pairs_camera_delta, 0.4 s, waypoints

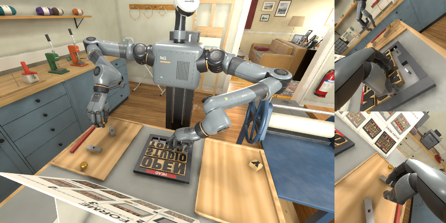R -295 50 688, -2 83 55, -21 53 -82, 18, tips 17 30 123, 25 64 125, 6 64 125, -13 40 67. L 57 158 666, -15 82 56, 97 25 -9, 42, tips 17 -17 124, 26 -76 125, 6 -76 125, -13 -40 66. Base. Camera 538, 2 -84 -55

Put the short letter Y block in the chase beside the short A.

R: position x=+0 y=+0 z=+0 thumb thumb_x=+0 thumb_y=+0 thumb_z=+0 index index_x=+0 index_y=+0 index_z=+0 middle middle_x=+0 middle_y=+0 middle_z=-1 ring ring_x=+0 ring_y=+0 ring_z=+0 | L: position x=-12 y=-3 z=+1 rotation rx=+1.1 ry=-2.4 rz=+3.7 grip=+1 thumb thumb_x=+0 thumb_y=+0 thumb_z=+0 index index_x=+0 index_y=+0 index_z=+0 middle middle_x=+0 middle_y=+0 middle_z=+0 ring ring_x=+0 ring_y=+0 ring_z=+0
